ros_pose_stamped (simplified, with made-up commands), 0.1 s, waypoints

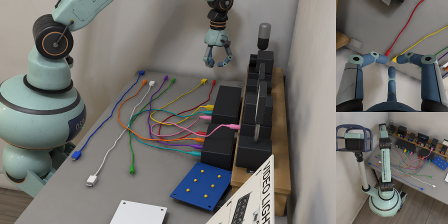R 466 317 87, 0 -1 -100, -100 -2 0, 23, tips 0 -19 133, 17 10 133, -17 9 133. Base. Camera 602 -1222 652, -18 88 -45, 98 22 3
pose: {position: {x: 0.4658, y: 0.3169, z: 0.0871}, orientation: {x: 0.714, y: -0.701, z: 0.002, w: 0.003}}
gripper: {position: 0.0226}
thumb: {thumb_x: 0.0000, thumb_y: -0.0191, thumb_z: 0.1326}
index: {index_x: 0.0167, index_y: 0.0097, index_z: 0.1325}
middle: {middle_x: -0.0170, middle_y: 0.0094, middle_z: 0.1326}
base: {forward: 0.0000, left: 0.0000, turn_left: 0.000}

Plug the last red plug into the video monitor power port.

pose: {position: {x: 0.4687, y: 0.3080, z: 0.0215}, orientation: {x: 0.713, y: -0.701, z: 0.002, w: 0.003}}
gripper: {position: 0.0224}
thumb: {thumb_x: 0.0000, thumb_y: -0.0190, thumb_z: 0.1326}
index: {index_x: 0.0172, index_y: 0.0099, index_z: 0.1330}
middle: {middle_x: -0.0167, middle_y: 0.0093, middle_z: 0.1324}
base: {forward: -0.0002, left: 0.0000, turn_left: 0.000}
